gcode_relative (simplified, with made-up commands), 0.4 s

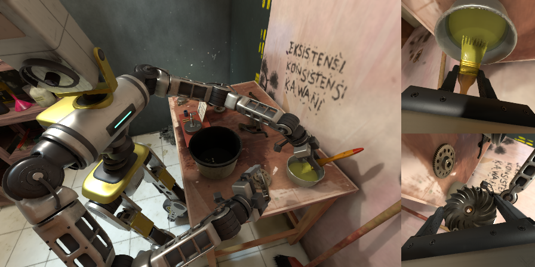R 517 60 923, 37 87 -32, -43 47 77, 106. L 707 241 878, 66 -5 -75, 8 100 0, 40. Base. Camera 479 -292 1474, -30 66 -69, 94 33 -9

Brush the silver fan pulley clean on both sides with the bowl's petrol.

T1 G91 G1 X0.0 Y0.0 Z0.0 A0.0 B0.0 C0.0 S95.9
T2 G91 G1 X-17.3 Y-40.2 Z42.8 A-9.2 B9.3 C0.9 S29.7
